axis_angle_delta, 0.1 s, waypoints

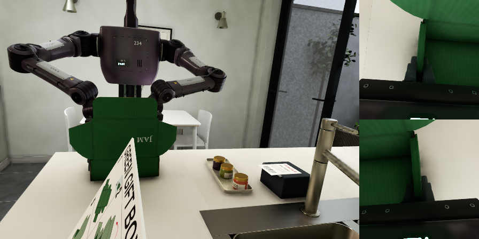R 517 -119 22, 45 3 -89, 6 -100 0, 9. L 503 101 43, 47 4 -88, 7 -100 -1, 8. Base. Camera 1302 9 388, -95 21 -22, 20 98 7

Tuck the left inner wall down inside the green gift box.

right position: 0.0 0.2 -0.1; rotation: 0.50 -0.86 0.11 1.2; gripper: 0.8
left position: 0.1 0.0 0.1; rotation: -0.99 0.11 0.00 0.7; gripper: 0.4
base: 0.0 0.0 0.0
